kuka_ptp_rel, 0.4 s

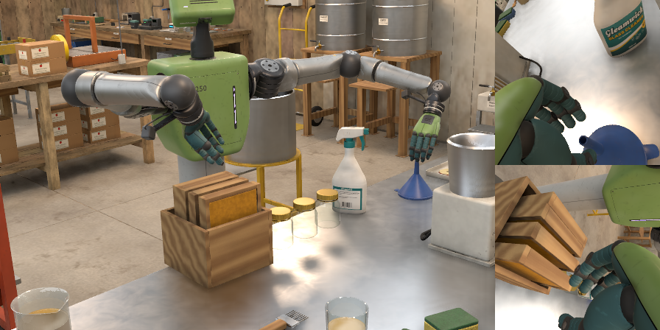R joints 113 46 -110 69 -32 104 24, 543 -254 1177, 21 54 -81, -97 19 -13, 33, tips 15 23 124, 21 71 126, 4 71 126, -12 72 122, -28 74 109. L joints 58 93 -71 75 134 -80 -84, 370 585 986, -11 -8 -99, -50 87 -1, 34, tips 15 -22 124, 21 -71 126, 4 -71 125, -12 -71 122, -27 -74 109. Camera 1857 -992 1626, -81 51 -30, 54 84 -4

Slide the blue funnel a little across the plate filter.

R: GRIP(33.4)
L: PTP_REL {A1 -1.64, A2 -1.24, A3 -1.43, A4 -1.13, A5 0.94, A6 1.88, A7 -2.14}
L: GRIP(32.1)
L: SET_thumb({thumb_x -0.4, thumb_y 3.1, thumb_z 0.5})
L: SET_index({index_x 0.0, index_y -1.3, index_z 0.5})
